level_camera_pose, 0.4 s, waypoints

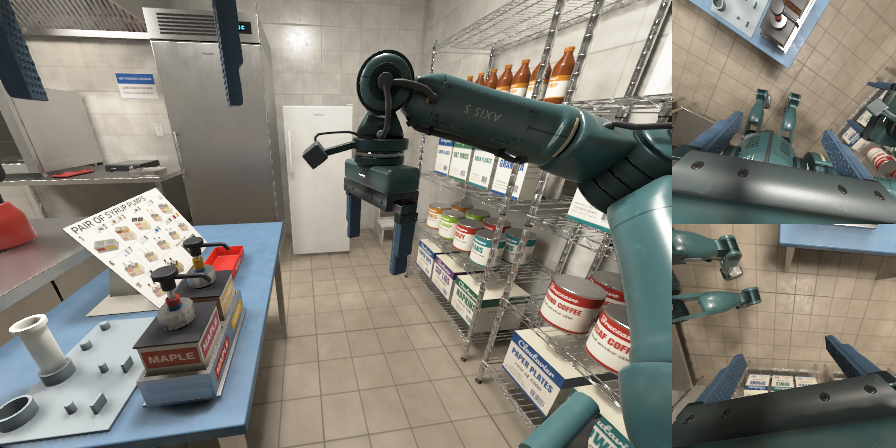R 55 166 327, -1 100 1, -42 -1 91, 110. L -138 -27 199, 0 100 0, 89 0 45, 110. Base. Camera 496, 0 38 93, 100 0 0
R514542332499600501458499591110 L465493300500600500589500545110 B500500500

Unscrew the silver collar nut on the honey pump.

B526435587
